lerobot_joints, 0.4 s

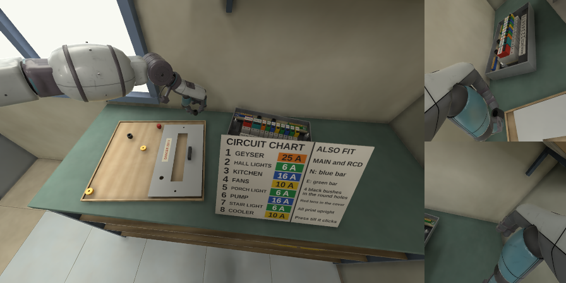R joints 81 112 -41 131 -101 74 -122, 470 -547 409, 0 0 -100, 87 -49 0, 119, tips 21 -14 152, 30 130 154, 6 130 155. L joints 111 47 -100 100 87 -40 -22, 761 110 131, 19 7 -98, -34 94 1, 5, tips 21 -40 152, 24 -76 154, 9 -56 78. Torso joints 470. Base. Head 3 52. Camera 196 4 624, 62 3 -79, 5 -100 0
{"right_j1.pos": 80.8, "right_j2.pos": 111.9, "right_j3.pos": -41.5, "right_j4.pos": 131.1, "right_j5.pos": -100.6, "right_j6.pos": 73.9, "right_j7.pos": -122.0, "right_grip.pos": 100, "right_thumb_x.pos": 21.3, "right_thumb_y.pos": -13.6, "right_thumb_z.pos": 151.9, "right_index_x.pos": 29.9, "right_index_y.pos": 129.6, "right_index_z.pos": 153.6, "right_middle_x.pos": 5.8, "right_middle_y.pos": 130.3, "right_middle_z.pos": 154.5, "left_j1.pos": 110.8, "left_j2.pos": 46.7, "left_j3.pos": -100.2, "left_j4.pos": 99.7, "left_j5.pos": 87.3, "left_j6.pos": -39.8, "left_j7.pos": -21.6, "left_grip.pos": 5, "left_thumb_x.pos": 20.9, "left_thumb_y.pos": -40.0, "left_thumb_z.pos": 152.3, "left_index_x.pos": 23.7, "left_index_y.pos": -76.0, "left_index_z.pos": 154.2, "left_middle_x.pos": 8.9, "left_middle_y.pos": -55.5, "left_middle_z.pos": 78.5, "t1.pos": 470.0, "forward.pos": 0.0, "left.pos": 0.0, "turn_left.pos": 0.0, "pan.pos": 2.9, "tilt.pos": 51.7}

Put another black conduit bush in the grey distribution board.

{"right_j1.pos": 80.8, "right_j2.pos": 112.0, "right_j3.pos": -41.7, "right_j4.pos": 131.1, "right_j5.pos": -100.6, "right_j6.pos": 73.6, "right_j7.pos": -122.0, "right_grip.pos": 100, "right_thumb_x.pos": 21.2, "right_thumb_y.pos": -13.5, "right_thumb_z.pos": 151.9, "right_index_x.pos": 30.0, "right_index_y.pos": 129.5, "right_index_z.pos": 153.6, "right_middle_x.pos": 5.7, "right_middle_y.pos": 130.2, "right_middle_z.pos": 154.5, "left_j1.pos": 111.0, "left_j2.pos": 33.1, "left_j3.pos": -100.5, "left_j4.pos": 94.6, "left_j5.pos": 78.6, "left_j6.pos": -40.2, "left_j7.pos": -7.6, "left_grip.pos": 0, "left_thumb_x.pos": 23.9, "left_thumb_y.pos": -54.0, "left_thumb_z.pos": 148.3, "left_index_x.pos": 25.9, "left_index_y.pos": -62.5, "left_index_z.pos": 150.1, "left_middle_x.pos": 8.9, "left_middle_y.pos": -55.6, "left_middle_z.pos": 78.4, "t1.pos": 470.8, "forward.pos": 0.0, "left.pos": 0.1, "turn_left.pos": 0.0, "pan.pos": 2.9, "tilt.pos": 51.7}
